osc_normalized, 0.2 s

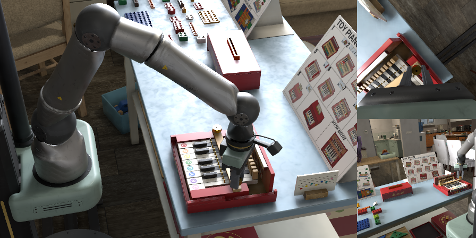R 470 -247 77, 1 0 -100, -61 -79 -1, 25. Base. Camera 122 -1170 1059, 17 76 -63, 98 -22 -1

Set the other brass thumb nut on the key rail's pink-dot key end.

[0.001, 0.001, -0.028, 0.000, 0.000, 0.000, 0.99, 0.000, 0.000, 0.000]
